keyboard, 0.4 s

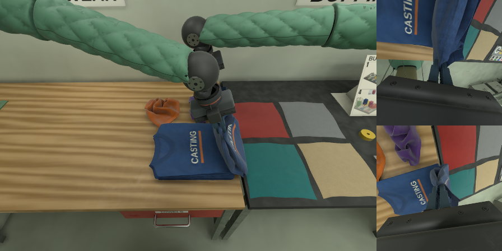R 96 427 576, 35 94 1, 94 -35 1, 5. L 98 426 363, 35 94 0, 94 -35 2, 6. Base. Head 0 48. Camera 1503, 0 75 66, 100 0 0

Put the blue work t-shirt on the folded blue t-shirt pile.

R> a42 f26 s1 l7 x5 L> a42 f25 s1 l7 x1
